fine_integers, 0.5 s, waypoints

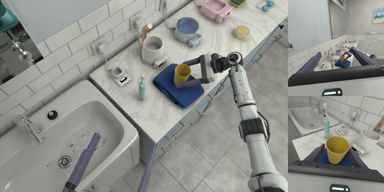R 560 -521 944, 61 59 -53, 70 -72 -1, 95. L 401 -65 1303, 45 -89 -7, -89 -46 7, 128. Camera 289 -16 1791, 32 -33 -89, -69 -72 2
56029,-52133,94447,-22837,-9236,-12656,9513,40084,-6534,130291,16297,-9204,14568,12800

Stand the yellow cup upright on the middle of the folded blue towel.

55609,-52600,94954,-22830,-9239,-12675,12776,40075,-6537,130310,16295,-9206,14569,12800
